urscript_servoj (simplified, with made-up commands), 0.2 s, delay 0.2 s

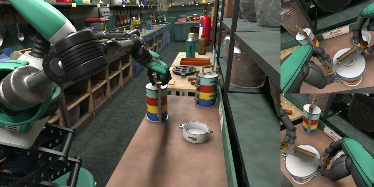R joints 142 31 -106 106 78 -61 92, 603 16 212, 2 30 -95, 100 -7 0, 27, tips 15 25 125, 24 67 125, 6 67 125, -10 41 60, -22 40 54. L joints -34 122 67 109 96 -52 45, 606 144 211, -6 -28 -96, -98 20 0, 29, tips 14 -24 124, 24 -68 125, 6 -68 125, -10 -41 61, -22 -40 55. Torso joints 66. Base. Camera 433 -803 507, 10 92 -38, 99 -13 -6
right: servoj([2.4846, 0.5396, -1.8576, 1.8519, 1.3564, -1.0662, 1.6049])
right: rq_move(184)
right: set_thumb([0.015, 0.025, 0.125])
right: set_index([0.024, 0.067, 0.125])
right: set_middle([0.006, 0.067, 0.125])
right: set_ring([-0.010, 0.041, 0.060])
right: set_little([-0.022, 0.040, 0.054])
left: servoj([-0.5970, 2.1239, 1.1748, 1.9014, 1.6677, -0.9036, 0.7908])
left: rq_move(178)
left: set_thumb([0.014, -0.024, 0.124])
left: set_index([0.024, -0.068, 0.125])
left: set_middle([0.006, -0.068, 0.125])
left: set_ring([-0.010, -0.041, 0.061])
left: set_little([-0.022, -0.040, 0.055])
set_torso([0.066])
set_base([0.000, 0.000, 0.0000])

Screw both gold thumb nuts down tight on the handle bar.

right: servoj([2.2396, 0.6263, -1.6514, 1.6398, 1.7927, -0.9185, 0.4899])
right: rq_move(185)
right: set_thumb([0.015, 0.026, 0.125])
right: set_ring([-0.010, 0.041, 0.065])
right: set_little([-0.021, 0.039, 0.058])
left: servoj([-0.4792, 2.2917, 1.0878, 2.0397, 1.2965, -1.2291, 1.8594])
left: rq_move(186)
left: set_thumb([0.015, -0.027, 0.124])
left: set_index([0.023, -0.067, 0.125])
left: set_ring([-0.010, -0.039, 0.064])
left: set_little([-0.021, -0.039, 0.060])
